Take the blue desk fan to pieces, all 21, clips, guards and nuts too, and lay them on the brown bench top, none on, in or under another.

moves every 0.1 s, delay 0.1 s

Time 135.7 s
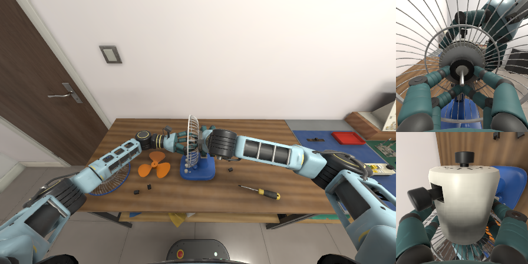C547 R508611338487575565498566425081t519454631i519551631m481551631r481453631e589581285 L495618338600509496498482402033t519525630i519475631m481495626r481506626e406596274 E500547

Ri499439482m499439483r499557482 L501493489424500501500e504503501
Ri499439482m499439483r499557482 L501491491424500501500e505503501
Ri499439482m499439483r499557482 L501489493424500501500e505504500
Ri499439482m499439483r499557482 L501488495425500501500e507506499
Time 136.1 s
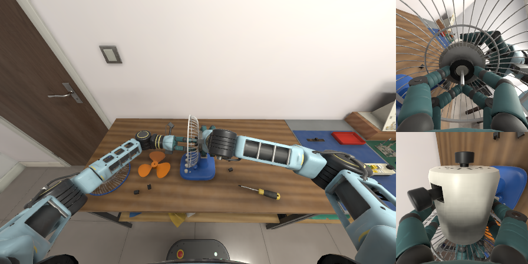C547 R508611338487575565498566425081t519454631i519551631m481551631r481453631e589581285 L495615335599505490499413450033t519525631i519475631m481495626r481506626e406596274 E500547

Ri499439482m499439483r499557482 L501488497425500501500t500482495r500491496e507507498
Ri499439482m499439483r499557482 L501488500425500501500e507506499
Ri499439482m499439483r499557482 L501489502424500501500e507506499
Ri499439482m499439483r499557482 L501490505424500501500i499527490m500508496r500492496e507507498
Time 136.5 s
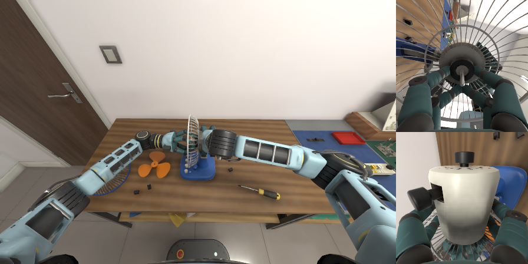C547 R508611338487575565498566425081t519454631i519551631m481551631r481453631e589581285 L495612335599498489501403523033t519525631i519475631m481495626r481506626e407598273 E500547

Ri499439482m499439483r499557482 L501491506424500501500t500483495i499526490m500507496
Ri499439482m499439483r499557482 L502493508425500501500i499526491m500507497r500493497
Ri499439482m499439483r499557482 L502495509425500501500i499525491m500506497
Ri499439482m499439483r499557482 L501497508436500501500e491485509
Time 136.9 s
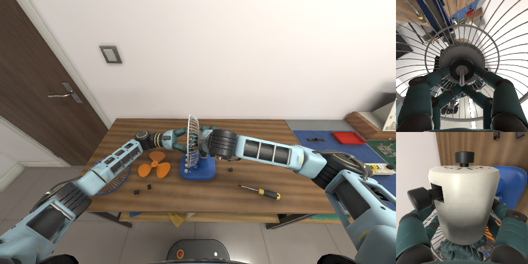C547 R508611338487575565498566425081t519454631i519551631m481551631r481453631e589580285 L495609338600492494502465594033t518525631i519475631m481494626r481506626e408599272 E500547

Ri499439482m499439483r499557482 L501499504458500501500t500484495i499525491r500494497e492486508
Ri499439482m499439483r499557482 Li499524491m500506497
Ri499439482m499439483r499557482 Lt500485496i499524492
Ri499439482m499439483r499557482 Li499524492r500495498
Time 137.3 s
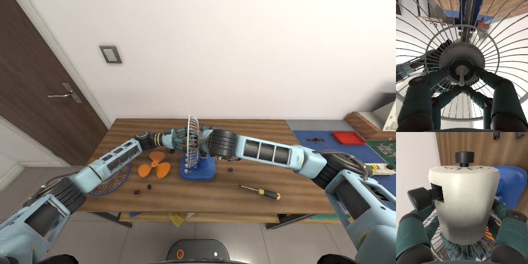C547 R508611338487575565498566425081t519454631i519551631m481551631r481453631e589580285 L495608340600492498503512599033t518525631i519475631m481494626r481506626e406595274 E500547

Ri499439482m499439483r499557482 L502499498500500500500
Ri499439482m499439483r499557482 Lt500488497i499519494m500504498r500496498
Ri499439482m499439483r499557482 L501499498t500495499i500507498m500502499r500498499
Ri499439482m499439483r499557482 L500499498t500501500i500499500m500499500r500501500
Ri499439482m499439483r499557482 Lt500503500i500497500m500497500r500503500
Ri499439482m499439483r499557482 L499499498502500500500t500505500i500495500m500495500r500505500
Ri499439482m499439483r499557482 L501499495521500500500t500511500i500489500m500480503r500520503
Ri499439482m499439483r499557482 L502500492544500499500t500508500i500493500m500478504r500521504
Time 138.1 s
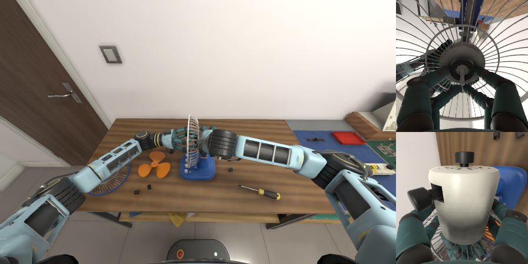C547 R508611338487575565498566425081t519454631i519551631m481551631r481453631e589580285 L495608340600491498503511599042t518529631i519471631m481490627r481511627e405595274 E500547

Ri499439482m499439483r499557482 L503501490562500499500t500502500i500497500m500481503r500518503
Ri499439482m499439483r499557482 L503503489569500499500m500489502r500511502e513515494
Ri499439482m499439483r499557482 L502505490571500499500m500494501
Ri499439482m499439483r499557482 L501506491572500499500r500504500
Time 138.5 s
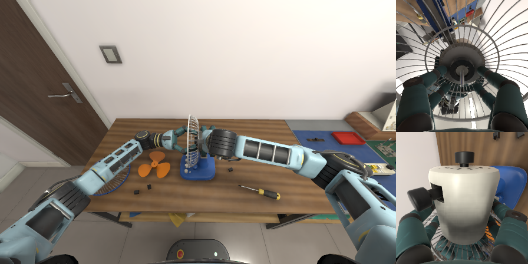C547 R508611338487575565498566425081t519454631i519551631m481551631r481453631e589580285 L495609337599493493502446584052t518534631i519466631m481469631r481531631e408598273 E500547

Ri499439482m499439483r499557482 L501508493572500499500m500498500r500502500
Ri499439482m499439483r499557482 L501509494573500499500
Ri499439482m499439483r499557482 L501509497573500499500m500499500
Ri499439482m499439483r499557482 L501510498572500499500e508505498
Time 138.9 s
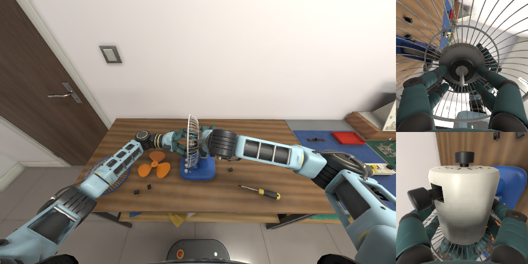C547 R508611338487575565498566425081t519454631i519551631m481551631r481453631e589580285 L495612335599499489501401517051t518534631i519466631m481467631r481533631e411602270 E500547

Ri499439482m499439483r499557482 L501509501572500499500e507504499
Ri499439482m499439483r499557482 L501509503572501499500e507504499
Ri499439482m499439483r499557482 L501507505573501499500e509506499
Ri499439482m499439483r499557482 L501506507573500499500e509506498
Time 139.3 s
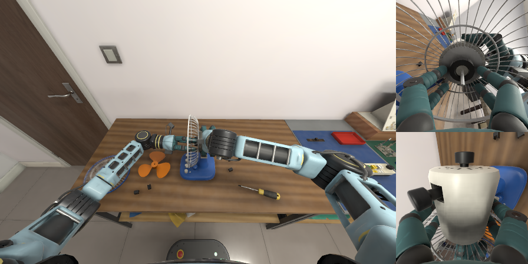C547 R508611338487575565498566425081t519454631i519551631m481551631r481453631e589581285 L495616335599505491499415447051t518534631i519466631m481467631r481533631e413604269 E500547

Ri499439482m499439483r499557482 L501504508572500499500
Ri499439482m499439483r499557482 L502502508572500499500
Ri499439482m499439483r499557482 L501500509572500499500
Ri499439482m499439483r499557482 L502497509573500499500
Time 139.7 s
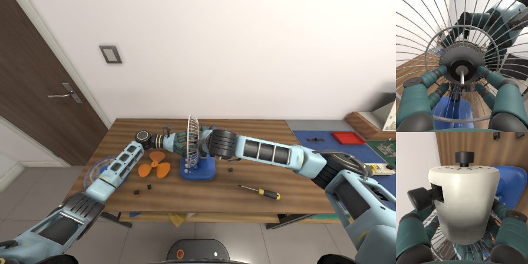C547 R508611338487575565498566425081t519454631i519551631m481551631r481453631e589581285 L495618339600509497498493400051t518534631i519466631m481467631r481533631e416606268 E500547

Ri499439482m499439483r499557482 L501496508573500499500
Ri499439482m499439483r499557482 L502493507573500499500e510505498
Ri499439482m499439483r499557482 L501492506572500499500
Ri499439482m499439483r499557482 L501490505572500499500
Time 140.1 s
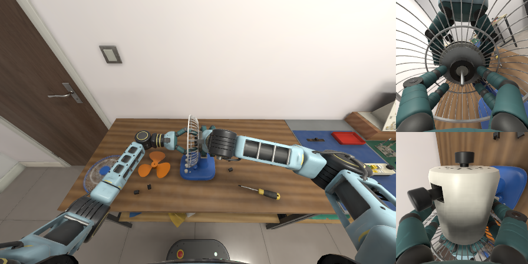C547 R508611338487575565498566425081t519454631i519551631m481551631r481453631e589581285 L495617342600507503498562421051t518534631i519466631m481467631r481533631e420609266 E500547

Ri499439482m499439483r499557482 L501489503572500499500
Ri499439482m499439483r499557482 L501488500573500499500
Ri499439482m499439483r499557482 L501489498573500499500
Ri499439482m499439483r499557482 L501489496573500499500
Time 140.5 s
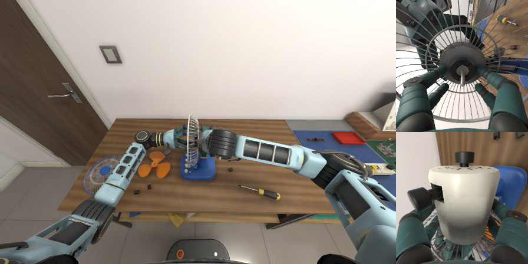C547 R508611338487575565498566425081t519454631i519551631m481551631r481453631e589581285 L495613344600500506500600503051t518534631i519466631m481467631r481533631e424611265 E500547

Ri499439482m499439483r499557482 L501490494572500499500e510502500
Ri499439482m499439483r499557482 L501491492572500499500e508502500
Ri499439482m499439483r499557482 L501492490572500498500e508501501
Ri499439482m499439483r499557482 L501494490570500498500e508501501
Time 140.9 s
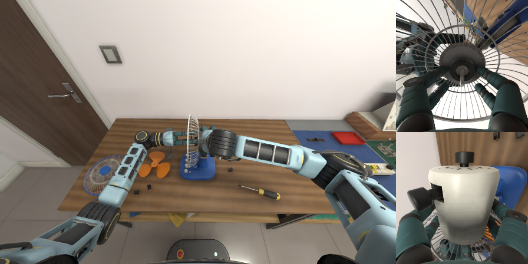C547 R508611338487575565498566425081t519454631i519551631m481551631r481453631e589580285 L495610342600494503502565576051t518534631i519466631m481467631r481533631e427612265 E500547

Ri499439482m499439483r499558482 L501496492552500499500
Ri499439482m499439483r499557482
Ri499439482m499439483r499558482 L501498497511500500500
Ri499439482m499439483r499558482
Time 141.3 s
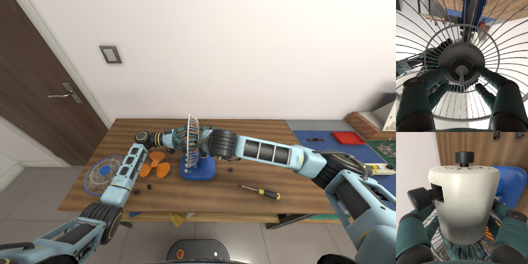C547 R508611338487575565498566425081t519454631i519551631m481551631r481453631e589580285 L495609340600492499502516599051t518534631i519466631m481467631r481533631e429612265 E500547

Ri499439482m499439483r499558482 L501499498501500500500
Ri499439481m499439482r499558481
Ri499438481m499438482r499558481
Ri499439482m499438483r499558482 Lt500489500i500511500m500510500r500489500
Ri499439482m499439483r499558482 Lt500488500i500512500m500512500r500488500
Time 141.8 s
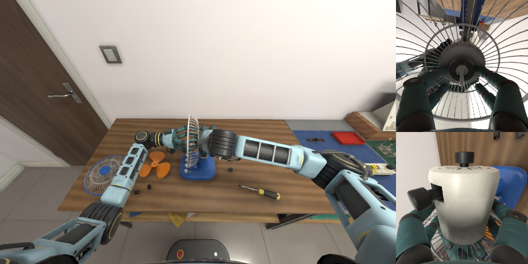C547 R508611338487575565498566425081t519454631i519551631m481551631r481453631e589580285 L495608340600491499502514599051t518534631i519466631m481467631r481533631e429612265 E500547

Ri499439481m499438482r499558481 Lt500489500i500512500m500511500r500489500
Ri499438481m499438482r499558481 Lt500492497i500513496m500513496r500487496
Ri499439481m499438482r499558481 Lt500478491i500534485m500530486r500469485
Ri499439482m499438483r499558482 Lt500467482i500548469m500542471r500458471
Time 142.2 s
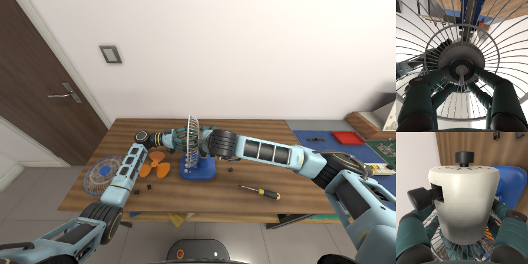C547 R508611338487575565498566425081t519454631i519551631m481551631r481453631e589580285 L495609340600492499502514599034t518525631i519474631m481482629r481517629e429612264 E500547

Ri499439482m499438483r499558482 L500499500489500500500t500469485i500545473m500531480r500469479
Ri499439481m499438482r499558481 L500501503466500501500t500469486i500545474m500522486r500479486
Ri499438481m499438482r499558481 L500502506444500501500t501471488i500543477m500519489r500481489
Ri499438481m499438482r499558481 L500504507431500502500t501473489i500541479m500518490r500483490
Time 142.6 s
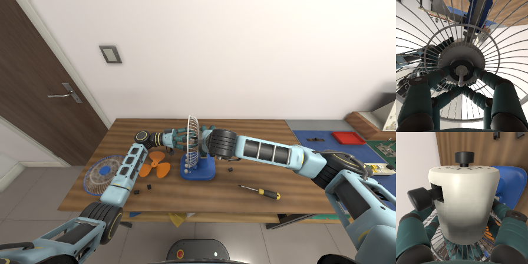C547 R508611338487575565498566424081t519454631i519551631m481551631r481453631e589580285 L495609341600492500503535594032t518523630i519475631m481495624r481505624e429612265 E500547

Ri499439482m499438482r499558481 L500506506426499502500t501474490i500539480m500516491r500484491
Ri499439482m499438482r499558481 L500508504425499502500t500475491i500537482m500515492r500485492e488496503
Ri499439481m499438482r499558481 L500509502424499501500t500476491i500536483m500513493r500487493e487495503
Ri499439481m499438482r499558481 L500510500424500501500t500477492i500534485m500512494r500488494e486494504
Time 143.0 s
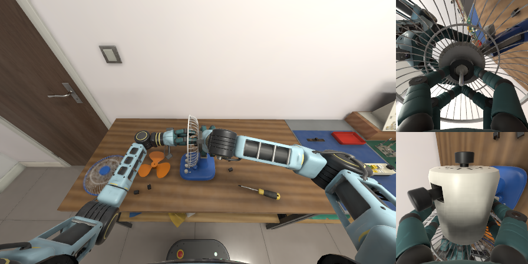C547 R508611338487575565498565424081t519454631i519551631m481551631r481453631e589580285 L495611343600497506501593537032t519524630i519475631m481494625r481505625e426612265 E500547

Ri499439482m499438483r499558482 L500510498424500501500t500478492i500532486m500511494r500490494e487493505
Ri499439482m499438483r499558482 L500509495424500501500t500479493i500531487m500510495r500491495
Ri499439482m499438483r499558482 L500508493424500502500i500530488m500509496r500491496
Ri499439481m499438482r499558481 L499507491424500502500t500480494m500508496r500492496
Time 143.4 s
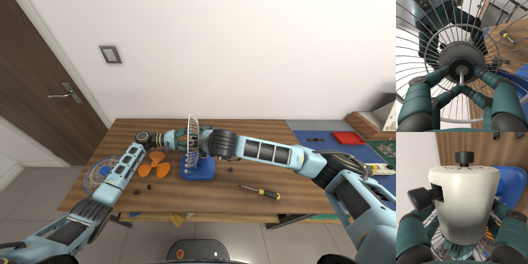C547 R508611338487575565498566424081t519454631i519551631m481551631r481453631e589580285 L495615343600504505499588452033t519524631i519475631m481494625r481505625e422610266 E500547

Ri499438481m499438482r499558481 L499505490424500502500i500529489
Ri499439481m499438482r499558481 L499503488424500501500t500481494i500528489m500507496r500493496
Ri499439482m499438482r499558481 L500501487424500501500i500527490m500506497r500494497e489492506
Ri499439482m499438482r499558481 L500498487424500501500t500482494i500526490e489491507
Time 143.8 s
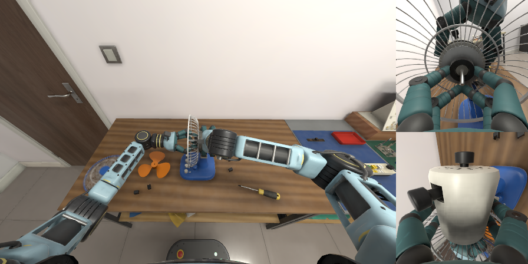C547 R508611338487575565498566425081t519454631i519551631m481551631r481453631e589580285 L495618340600509499498520402033t518525631i519475631m481494626r481505626e418608267 E500547

Ri499439481m499438482r499558481 L500496488424500501500t500482495i500525491m500505498r500495498
Ri499439481m499438482r499558481 L499493489424500501500
Ri499439482m499438483r499558482 L499492490424500502500r500496498
Ri499439482m499438483r499558482 L500490492424500502500t501483495i500524491m500504498
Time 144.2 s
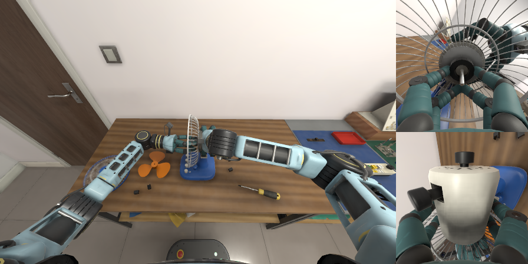C547 R508611338487575565498566425081t519454631i519551631m481551631r481453631e589580285 L495617337600507493498446416033t518524631i519475631m481493626r481506626e414606268 E500547

Ri499439481m499438482r499558481 L500489493424500501500t501485495i500523492m500503499r500497499e493492506
Ri499439481m499438482r499558481 L500488496424500501500t501485496i500522493m500502499r500499499e493491506
Ri499438481m499438482r499558481 L500488499424500501500t500486496i500521493m500501499e493491506
Ri499439481m499438482r499558481 L500489501424500501500r500499499e494492506
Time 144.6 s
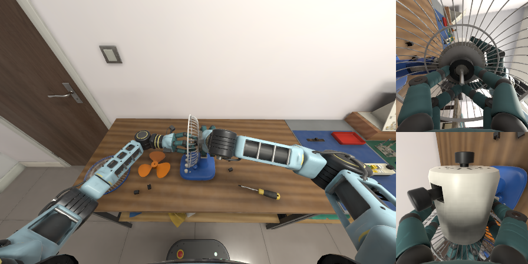C547 R508611338487574565498566425081t519454631i519551631m481551631r481453631e589581285 L495614335599501489500401487033t519524631i519475631m481493626r481506626e412603270 E500547

Ri499439481m499438482r499558481 L500490504424500501500m500501500r500499500
Ri499439481m499438482r499558481 L500491505424500501500i500522493r500498500
Ri499439481m499438482r499558481 L501492507424500502500t500485496i500523492m500503499r500497499
Ri499439481m499438482r499558481 L501494508425500502500
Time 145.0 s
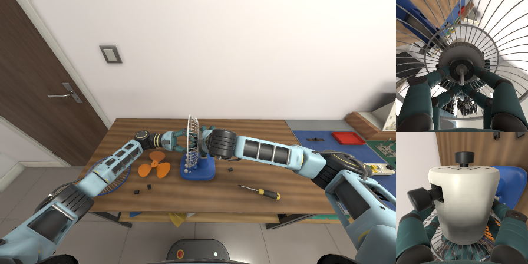C547 R508611338487575565498566425081t519454631i519551631m481551631r481453631e589581285 L495610336599493492502435576033t518524631i519475631m481493627r481507626e410601271 E500547

Ri499439481m499438482r499558481 L501496507436500501500i500522493m500502499r500498499
Ri499439481m499438482r499558481 L501498504458500501500t500486496i500521493m500501499r500499499
Ri499439482m499438483r499558482 Li500520494
Ri499439482m499438483r499558482 Lt500487497m500500499r500500499
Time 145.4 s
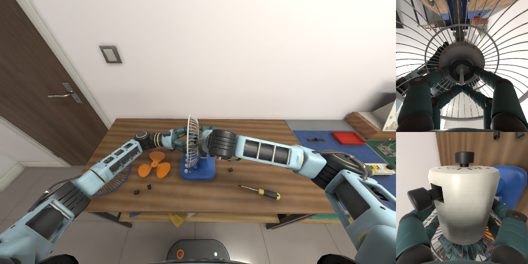C547 R508611338487575565498566425081t519454631i519551631m481551631r481453631e589581285 L495608339600491497503496600033t518524631i519475631m481493626r481507626e408598272 E500547

Ri499439481m499438482r499558481 Lm500501500r500499500
Ri499439481m499438482r499558481 Lt501485496i500522493m500502499r500498499
Ri499439481m499438482r499558481 Lt501488496i500519494
Ri499439482m499438482r499558481 L500499498t500495499i500507499m500501500r500499500
Ri499439482m499438482r499558481 Lt499501500i500499500m500499500r500501500
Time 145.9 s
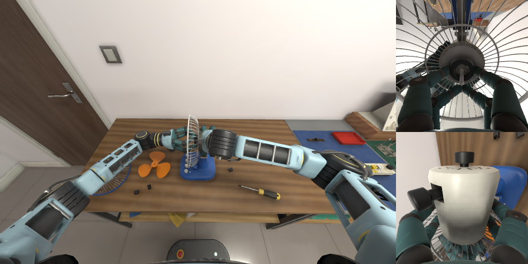C547 R508611338487575565498566425081t519454631i519551631m481551631r481453631e589581285 L495608339600491497503498600034t518524631i519475631m481493626r481507626e407598273 E500547

Ri499439481m499438482r499558481 L499500498t499503500i500497500m500497500r500503500
Ri499439481m499438482r499558481 L499500498503500500500t500505500i500495500m500495501r500505501
Ri499439481m499438482r499558481 L500500495522500500500t501510499i500489499m500481503r500519503e502501501
Ri499439482m499438482r499558481 L502500492545500499500t501508500i500493500m500480504r500521504e505504500
Ri499439481m499438482r499558481 L503502490564500499500t500503500i500497500m500482504r500519504e508507499
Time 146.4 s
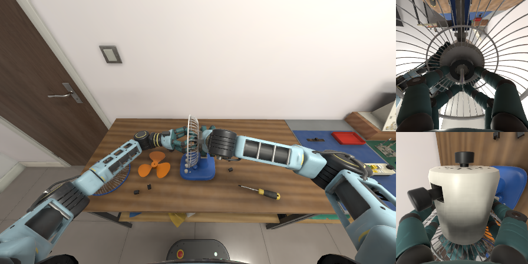C547 R508611338487575565498566425081t519454631i519551631m481551631r481453631e589580285 L494609339600492497503492600046t518531631i519469631m481486627r481513627e407598272 E500547

Ri499439481m499438482r499558481 L503504489573500499500t500499500i500501500m500489502e510509497
Ri499439481m499438482r499558481 L502507490575500499500m500494501r500506501e510508497
Ri499439482m499438482r499558481 L501508492576500499500r500504500e509508497
Ri499439482m499438482r499558481 L501510494576500499500m500498500e509507498
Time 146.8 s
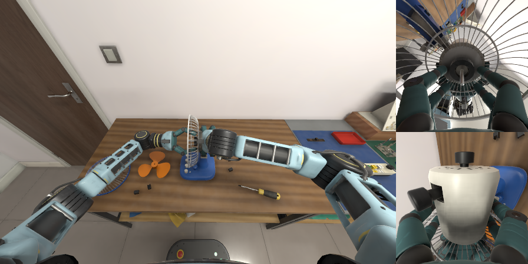C547 R508611338487575565498566425081t519454631i519551631m481551631r481453631e589580285 L494610336599494492502432574052t518534631i519466631m481469631r481531631e409601271 E500547

Ri499439481m499438482r499558481 L501510497576500499500
Ri499439481m499438482r499558481 L501510499576501499500
Ri499439481m499438482r499558481 L501509501576501499500
Ri499439482m499438482r499558481 L501509503576501499500
